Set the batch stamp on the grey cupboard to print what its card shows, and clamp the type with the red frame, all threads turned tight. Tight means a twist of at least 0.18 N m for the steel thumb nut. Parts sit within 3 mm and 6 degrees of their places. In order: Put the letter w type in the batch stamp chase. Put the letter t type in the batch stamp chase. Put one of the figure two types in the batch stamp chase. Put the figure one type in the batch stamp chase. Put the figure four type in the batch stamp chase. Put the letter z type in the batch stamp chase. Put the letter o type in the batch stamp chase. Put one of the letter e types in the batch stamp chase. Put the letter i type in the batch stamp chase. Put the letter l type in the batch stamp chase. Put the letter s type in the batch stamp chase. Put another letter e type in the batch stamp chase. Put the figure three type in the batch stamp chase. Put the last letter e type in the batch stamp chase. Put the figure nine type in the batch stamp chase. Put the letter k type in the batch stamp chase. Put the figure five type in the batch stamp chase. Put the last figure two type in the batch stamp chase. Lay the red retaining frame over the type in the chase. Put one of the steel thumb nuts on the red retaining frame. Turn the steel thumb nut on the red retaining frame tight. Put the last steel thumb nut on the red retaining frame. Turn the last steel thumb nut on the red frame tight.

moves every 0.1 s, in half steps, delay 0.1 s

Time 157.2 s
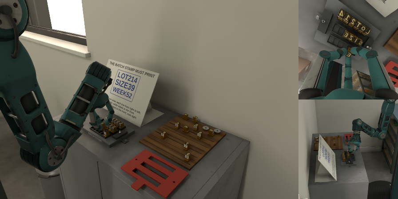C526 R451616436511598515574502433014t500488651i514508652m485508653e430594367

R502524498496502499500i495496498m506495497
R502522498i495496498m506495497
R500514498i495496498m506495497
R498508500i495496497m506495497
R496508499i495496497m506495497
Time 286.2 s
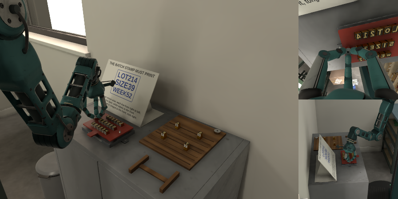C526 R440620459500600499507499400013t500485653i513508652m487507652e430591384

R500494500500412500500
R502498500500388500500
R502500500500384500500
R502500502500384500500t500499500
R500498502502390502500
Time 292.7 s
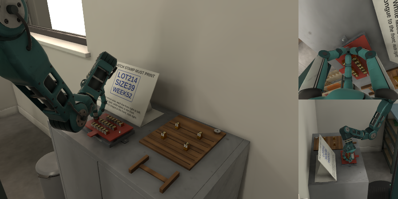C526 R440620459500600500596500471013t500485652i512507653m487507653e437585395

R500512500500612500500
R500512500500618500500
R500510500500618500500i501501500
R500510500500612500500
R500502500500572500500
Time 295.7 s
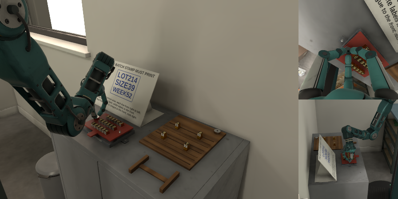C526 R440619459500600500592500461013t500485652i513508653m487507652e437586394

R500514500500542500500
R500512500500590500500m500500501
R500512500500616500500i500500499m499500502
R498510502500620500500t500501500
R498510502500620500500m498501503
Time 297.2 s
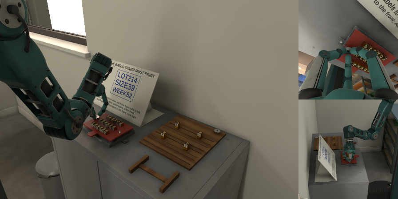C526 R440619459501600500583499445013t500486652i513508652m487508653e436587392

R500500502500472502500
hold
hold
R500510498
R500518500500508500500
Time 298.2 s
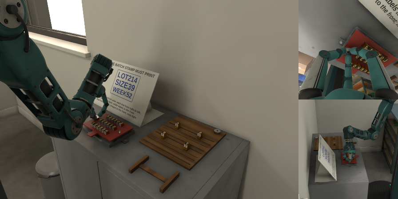C526 R440620459500600500570500429013t500485652i513508652m487507652e435588389

R500508500500612500500i500500501
R500500502500572500500
R500494502500522498500
R500492502500460498500
R500494500500412500500
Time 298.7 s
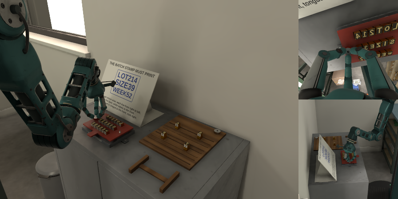C526 R440620459500600499506499400013t500485652i513507653m487508653e430591384

R502498498500388502500
R502500500500384502500
R502500502502384500500i500500499
R500500502502390500500
R498508502500430502500
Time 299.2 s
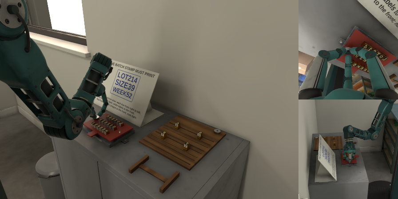C526 R440619459501600500583499444013t500485652i513507653m487508653e436587392

R500514500500480502500
R502514498500542500500
R502512498500590498500
R500510500500614500500
R500510502500620500500t500501500i500500501
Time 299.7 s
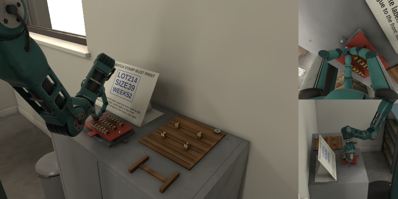C526 R440620459500600500584500446013t500484652i513507652m488507652e436587391

R500510502500622500500
R500508502500614500500
R500500502502574500500m499501501
R500494502502522498500
R500492502502460498500
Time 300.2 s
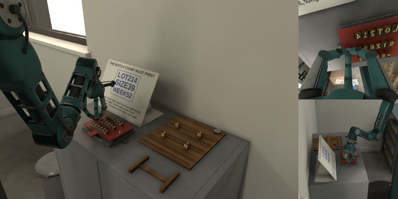C526 R440620459500600499507499400013t500485652i513507652m487507652e430591384

R500494500500412500500
R502498500500390500500
R502498500500384500500
R502498502500382502500
R502500502500390502500
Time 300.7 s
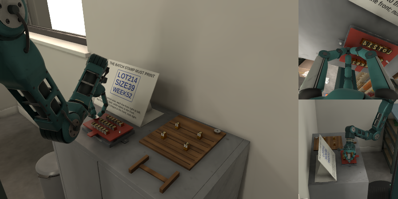C526 R440619459501600500569499428013t500485652i513507653m487508653e434589389

R500510502502430502500
R500516500500480500500
R500512498500542500500
R500512498498590500500
R500512500500616500500
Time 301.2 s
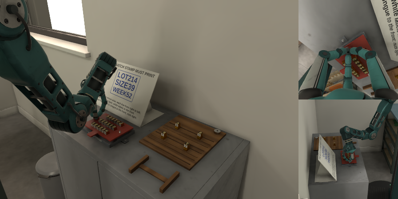C526 R440620459500600500593500462013t500485652i513507653m487508652e437586394

R500510500500620500500
R498510500500620500500
R498508500500614500500
R498500500502574500500m501500500
R500494500502524500500
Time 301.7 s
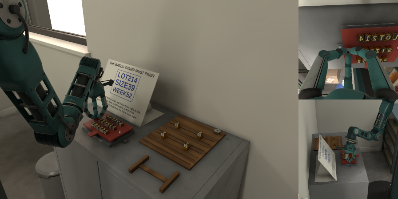C526 R440620459500600499517499402013t500485652i513507652m487507652e431591384

R500492502502462500500
R502494500500412500500
R502498500500388500500
R502500500502384500500
R500500502502384500500
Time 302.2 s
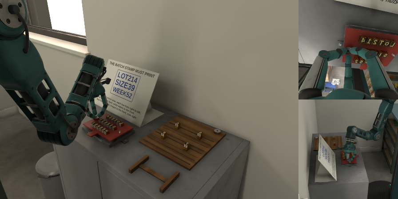C526 R440619459500600499544499410013t500485652i513507653m487507652e433589387

R500498502500390500500
R500498502500428502500
R500498502500472502500
hold
hold
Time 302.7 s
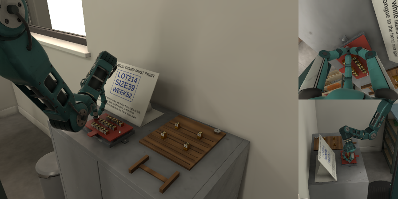C526 R440619459500600500596500473013t500485652i513507653m487507652e438585396

R500510498
R502518500500508500500
R502516500500546500500
R500512500500590498500m499500501
R498512502500612500500
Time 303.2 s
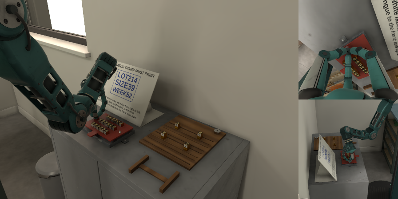C526 R440620459500600500592500461012t500485652i513507653m488507651e437586394

R498512502500618500500m498501502
R498512502500620500500i500500499
R500510502500612500500
R500502502502572500500m497502503
R500494502502522498500
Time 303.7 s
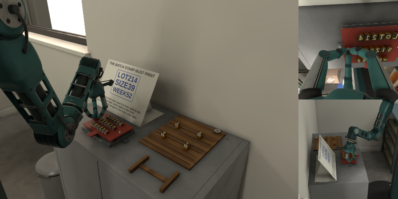C526 R440620459499600499517499401012t500485652i513507652m488507651e431591384

R499494504500460498500i500500501
R500496502500412500500m499500500
R502498500500388500500m501499499
R502498498502384500500
R502498500500384500500
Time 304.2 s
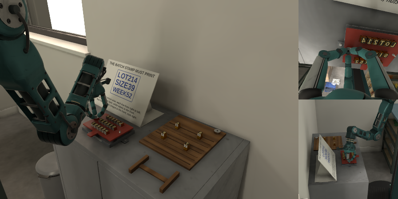C526 R440619459500600499553499415014t500485652i513507653m486508653e433590387

R502500502500390502500
R499508504500428502500
R500516502500480500500
R500514498500542500500
R500512498500590500500
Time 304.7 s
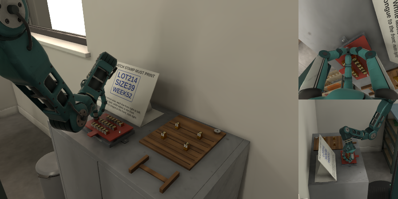C526 R440620459500600500596500472013t500485652i513507653m487508653e437585395

R500510498500614500500
R500510500500620500500
R500510500500622500500
R498508500500614500500
R498500500502574500500
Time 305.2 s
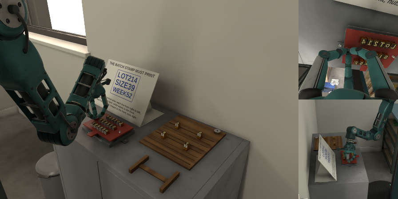C526 R440620459500600499536499407013t500485652i513507652m487508652e432590385

R500494500502522500500
R500492500500462500500
R500494500500414500500
R502498500502388500500
R502500500502382500500
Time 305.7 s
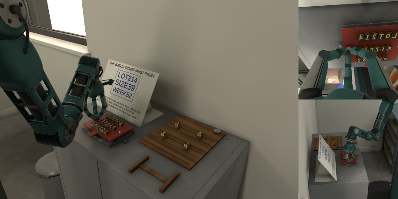C526 R440619459500600499534499406013t500485652i513507653m487508653e432590385

R502498502500382500500
R499500504500390500500
R499508504500430502500
R500516500500480502500
R502514498500542500500
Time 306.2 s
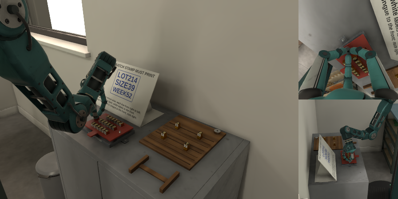C526 R440620459500600500596500471013t500485652i513507653m487508653e437585395

R500512498500590500500
R500510498500616500500
R500510500500620500500
R500510500500620500500
R500508500500612500500i501500500
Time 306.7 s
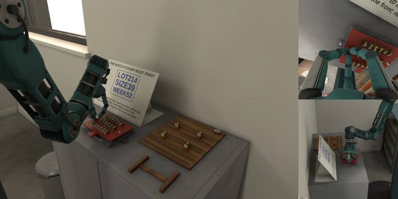C526 R440620459500600500555500416013t500485652i513507652m487507652e433589387

R498500500502574500500
R498494500502524500500
R500492500500462500500
R502494500500412500500
R502498500502388500500
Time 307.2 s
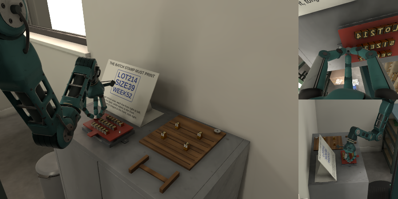C526 R440620459500600499517499401013t500485652i513508652m487508653e430591384

R502500500502384500500
R502498502500384500500
R499498504500390500500
R499498504500430502500
R500500500500474502500
